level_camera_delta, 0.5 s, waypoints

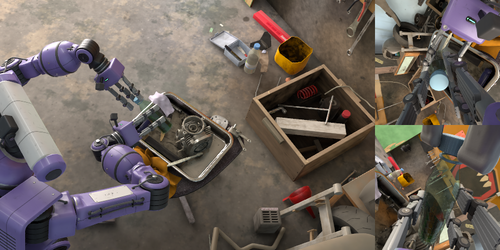R -1 1478 938, 74 0 67, 46 -73 -51, 46. L -76 1404 959, 68 66 -32, -72 69 -11, 32. Camera 2062, 8 85 52, 100 -9 0

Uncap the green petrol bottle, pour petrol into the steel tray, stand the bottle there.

R501500500500501501491 L508492507422425535488
